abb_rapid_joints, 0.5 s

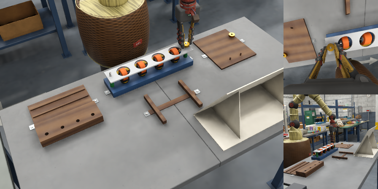R joints -3 3 36 103 0 37 -154, 503 29 113, 0 0 -100, -39 -92 0, 28. Torso joints 255. Camera 1237 -832 992, -53 43 -73, 67 74 -5
MoveAbsJ [-3.4,3.0,36.4,103.4,-0.1,36.8,-153.8], vmax, fine, tool0;
g_MoveTo 27.6;
Set_torso [255.2];

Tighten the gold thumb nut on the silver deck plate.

MoveAbsJ [-3.7,3.4,36.3,103.0,-0.1,36.7,-88.5], vmax, fine, tool0;
g_MoveTo 17.4;
